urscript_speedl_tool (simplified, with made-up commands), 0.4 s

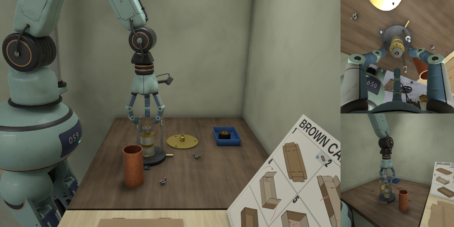R -81 324 832, 0 100 0, 0 0 -100, 58, tips 0 -37 147, 32 19 146, -32 18 146. Camera 1274, 0 35 94, 100 0 0

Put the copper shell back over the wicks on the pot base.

speedl(in_tool([-0.035, 0.212, -0.071, 0.00, -0.02, 0.63]), a=5)
rq_move(151)
set_thumb([0.000, 0.000, 0.000])
set_index([0.000, 0.000, 0.000])
set_middle([0.000, 0.000, 0.000])
